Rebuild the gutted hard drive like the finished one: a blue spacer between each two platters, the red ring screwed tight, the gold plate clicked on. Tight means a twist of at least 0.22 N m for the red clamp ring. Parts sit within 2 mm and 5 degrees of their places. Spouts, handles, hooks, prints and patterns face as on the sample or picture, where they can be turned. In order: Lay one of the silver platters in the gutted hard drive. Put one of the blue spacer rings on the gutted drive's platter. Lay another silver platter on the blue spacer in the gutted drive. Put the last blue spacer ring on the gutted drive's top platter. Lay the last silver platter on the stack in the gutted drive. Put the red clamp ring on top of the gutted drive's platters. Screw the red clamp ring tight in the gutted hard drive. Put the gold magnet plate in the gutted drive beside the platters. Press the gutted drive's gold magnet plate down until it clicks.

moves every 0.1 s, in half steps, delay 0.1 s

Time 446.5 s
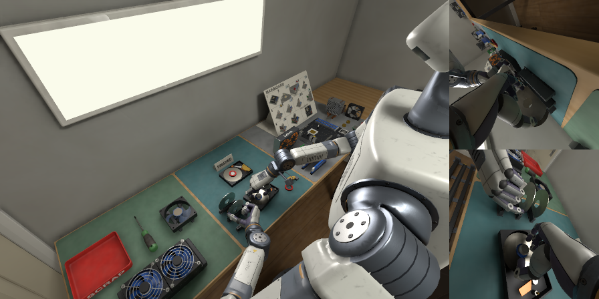C541 R526704398499600497402499482027t516518606i516576607m506544574r490540565l479540559e630645420 L501694373431525568427471438048t515497625i515411625m506457569r490460561l479461555e487635259

R500492500
R500482500 Lm500500497r500499497l500500498
R502468504500504497500
R505460510500512494500 Lm500500497l500499499
R509464520498530490500 L497498500
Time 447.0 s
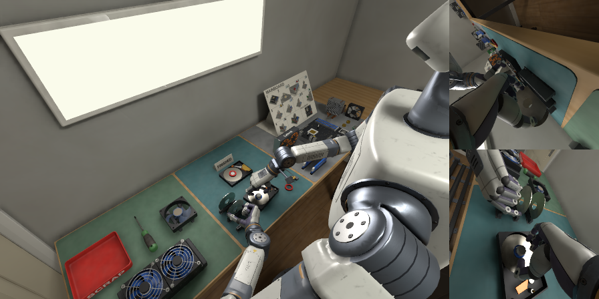C541 R526699399500600497401500483027t516518606i516576607m506544574r490540566l479540559e630645421 L501694373431525568427471438048t515497625i515411625m506457565r491459557l479461552e487635259

R516476529498548484500 L499496499m500499498r499499499l500499499
R522486540501564479500 L500484497
R527492545501570476500 L503472497
R528494549499574475500 L504458498498498496500m500499500r500498499l500499499
R528494549501576473500 L507448504497496492500
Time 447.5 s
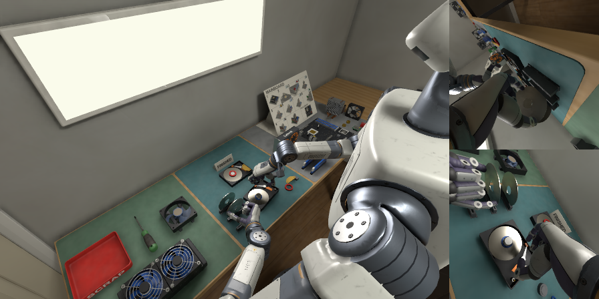C541 R532694407513599492406515531027t516518606i516576607m506544574r490540566l479540559e631648415 L501690373431525568428471437048t515497625i516411626m506456563r490458556l478460551e486633259

R528494549503576473500 L515450517490490479500e467472529
R527496547508574471500 L522462526483484465500e465474555
R527496550510572469500 L531472537477478451500
R525496549515570467500 L534482540474474443500
R522496543516562468500 L532488539474476446500
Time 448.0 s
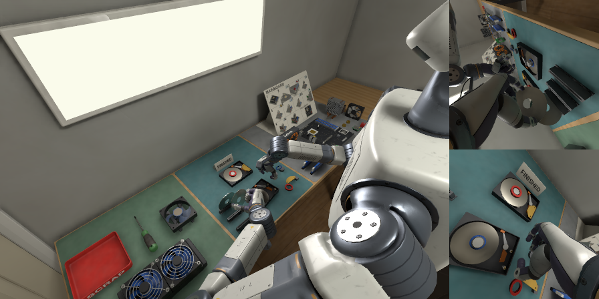C541 R540693420529594483450530581027t516518606i516576607m506544574r490540566l479540559e622654407 L506681378434552554430483431049t515497625i516411626m506455563r490457556l478459551e479627268

R519496538513552471500e443510485 L526494533477478451500
R515496536513548474500e430528426 L522500529479480455500
R518498536512546476500e413536371 L519506526479480455500
R523502530511544474500e409524370 L516512524480480457500
R529508533511540477500e426506419 L516518526479478452500
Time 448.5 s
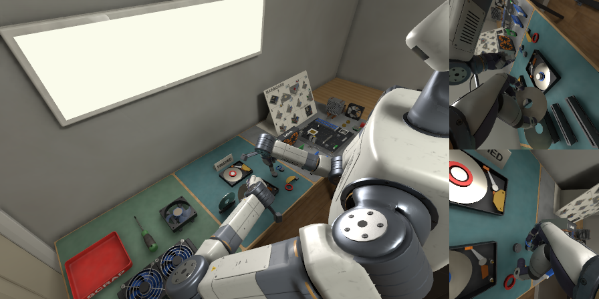C541 R546692429540589477499526597027t516518606i516576607m506544574r490540566l479540559e605660393 L513682385455584530439496421049t515497625i516412626m506455563r490457556l478459551e475625283

R529518542509530481500e460498476 L518524531476474447500
R534530551505520489500e490498510 L519528535473472441500
R534534554e515498531 L522528535473474441500
R530534547501502499500e523498530 L524528536474474443500
R522526532e519498521 L528526535477476448500
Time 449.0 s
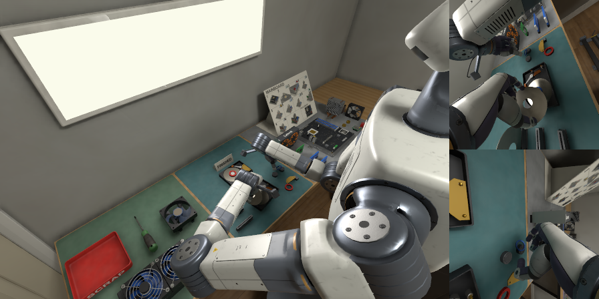C541 R554697440545585472521520596027t516518606i516576607m506544574r490540566l479540559e596660386 L520689392496600504458502409049t515497625i516412626m506455563r490457556l478459551e476624295

R513516518 L526522530483482459500
R506506508 L520516522488488472500
L512508514492492485500
L506504505
hold
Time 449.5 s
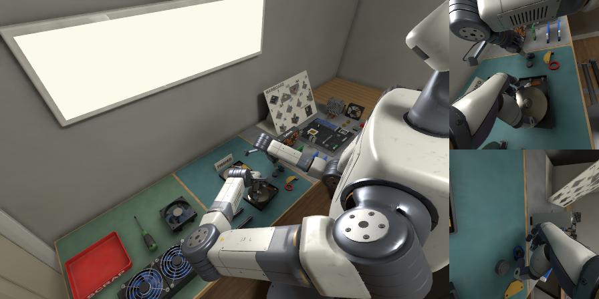C541 R556700444545585473521520596027t516518606i516576607m506544574r490540566l479540559e599660389 L525693398523597493470500404049t515497625i516412626m506455563r490457556l478459551e480626303

R499500499
hold
hold
hold
R503504500 L500502500500500497500
R507508498 L499506501500500494500
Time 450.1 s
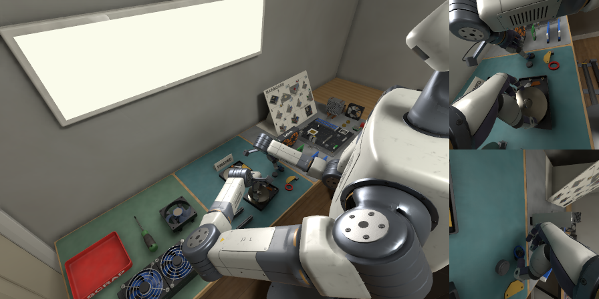C541 R556700444545585473521520596027t516518606i516576607m506544574r490540566l479540559e599660389 L526693398523597493470500404049t515497625i516412626m506455563r490457556l478459551e481627303

R510514495 L499512501500500492500
R513518495 L499516504500500492500
R511518494 L500518503500500492500
R510516495t500505500i500495500 L500516503500500494500
R506510497 L500512500
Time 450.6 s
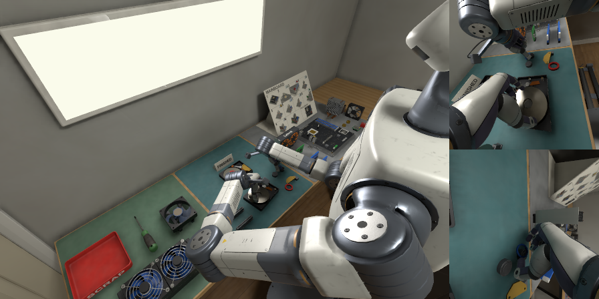C541 R559704443545585473521520596027t516518606i516576607m506544574r490540566l479540559e601660387 L526697398530595492470502404049t515497625i516412625m506455563r490457556l478459551e482629303

R504506498 L500506500t501478499i501523498
Ri501495500 Lt501484500i500516500m500501502r500501502l500501501
Ri501495500 L500500500t501496501i500503501m500500506r500501503l501501503
Ri501495500 Lt500504500i499494500m500501510r500502508l501502507
Rt500496500i500495500 Lt500505500i500493500m500501509r500501505l501501505
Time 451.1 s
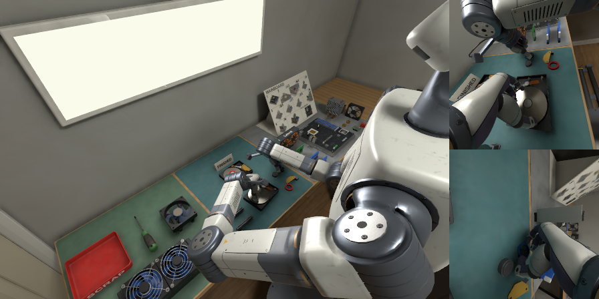C541 R559705443545585473521520596017t516523606i517568608m506544574r490540566l479540559e602661387 L526698398530595492470502404048t515497625i515412626m506456567r490458558l478460553e483629303

Rt500497500i499500500 Lt500505499i500492499
Rt500504499i500497499m500500499r500500499 Li500497499r500500502l500500502
Rt501511498i501493497m500500497r500500497l500500497 Lt500501500
Rt501513496i502490495 L500498500r500500502l500500502
Rm500500497r500500497 L500496500t500499500r500500502l500500502
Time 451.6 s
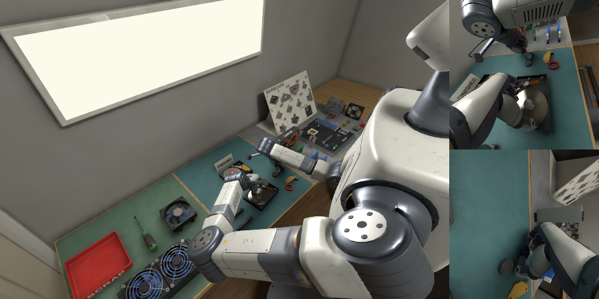C541 R559705443545585473521520596017t516523607i517566608m506544572r490540564l479540558e602661387 L526698398530595492470502404057t515502624i515405625m506457574r490459564l479461558e483629303

Rt501512496i502488495m500500497r500500497l501501498 L500494500t500499500
Rm500500497l501501498 L500482500r500501501
Rm500500497r500500497l501501498 L500472500r500501501
R500502500 L497472497503504508500e483480498
Rt501512495m500500497r500501497l500500498 L494482492508508518500e481478493
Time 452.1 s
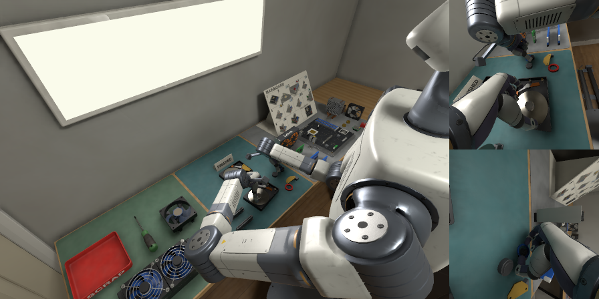C541 R559705443545585473521520596016t516524608i517566608m506544568r490540560l479541554e602661387 L526693398529595493470502405056t515502624i515405625m506457574r490460566l478461560e482628303

R499500501 L488484483517514535500
R499494501m500500497r500501498l500500498 L485480478521520548500
R494482503 L482478472526526557500
R490468499500498503500m500501498r500501498l500501498 L482476469529528560500
R480464484499486510500 L479476469530528561500
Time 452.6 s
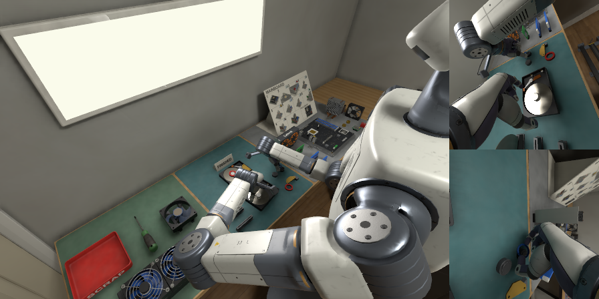C541 R558703443545585473521520596016t517524608i517566608m506544564r490541557l479541552e602660387 L521689394492599508454503411056t515502624i515405625m506457574r490460566l478461560e477623298

R471466464496474518500 L478478468529526563500
R459476439494458527500r499502499 L475484465529526563500
R450486422492446534500e556508462 L471492464529526563500
R445494412494440538500e577502488 L461506463529526563500
R444496411494438538500e590494527 L452518463529528563500
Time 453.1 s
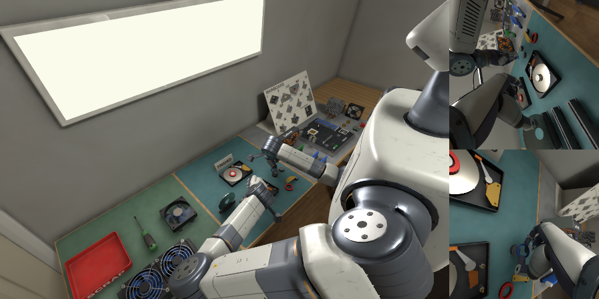C541 R548697430533593482484524596017t517524608i517566608m506545563r490543555l478542551e608662381 L513684386448577538435494424056t515502624i515405625m506457574r490460566l478461560e476626285

R445498410497436535500e585488539 L447528463527526561500
R447500411500434535500e570488525 L445534468527526559500
R448500415502438532500e553490511 L448536479524522550500
R451502424504444528500 L453534491520518540500
R457508435503452523500 L465526502512512528500
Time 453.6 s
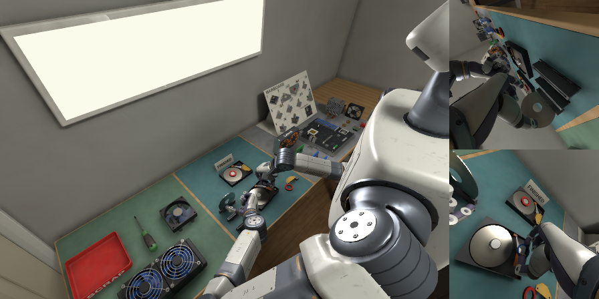C541 R534696409512599495431512571017t517524608i517566608m506545563r490543555l478542551e626660386 L499690380432535564427476436056t515502624i515405625m506457574r490460566l478461560e482631267

R465512450505460518500 L478520506508506515500
R475512465505470513500 L489510506504502507500
R485508478503480508500
R493502487
R498500496500498503500
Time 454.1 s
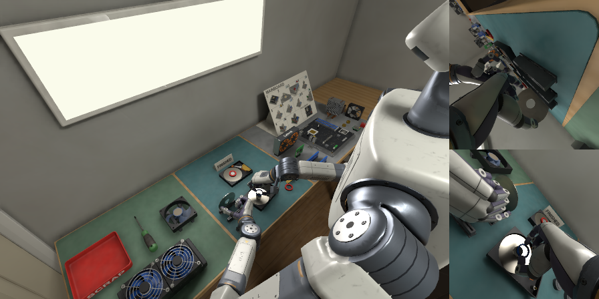C541 R526698398500600500413500549017t517524608i517566608m506545563r490543555l478542551e630658388 L495693381431525568428471437056t515502624i515405625m506457574r490460566l478461560e487636264

hold
hold
R499500501
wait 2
R499500501
hold
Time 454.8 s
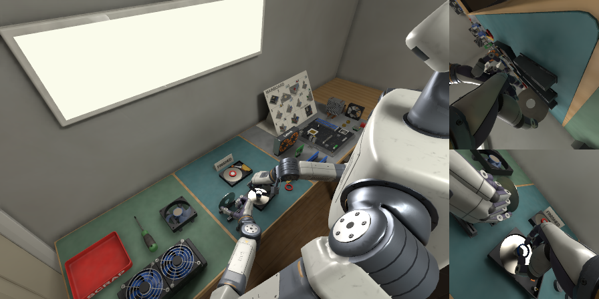C541 R526698398500600500413500549017t517524608i517566608m506545563r490543555l478542551e631658388 L495693381431525568428471437056t515502624i515405625m506457574r490460566l478461560e486635264

R499500501
hold
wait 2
R500502500497500500500 L497502503
R500506500494500497500 L493502507
R500510500490500496500 L489504512
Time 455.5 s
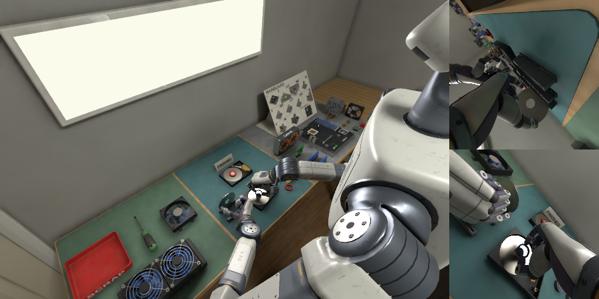C541 R526698398500600499413500549017t517524608i517566608m506545563r490543555l478542551e630658388 L495693381431525568428471437056t515502624i515405625m506457574r490460566l478461560e486636264

R500514500489500497500 L486504515
R500516500491500497500 L488504513
R500514500494500497500t499512494 L490502510
R500514500 L495502506
R500514500 Lt500495500i500507500
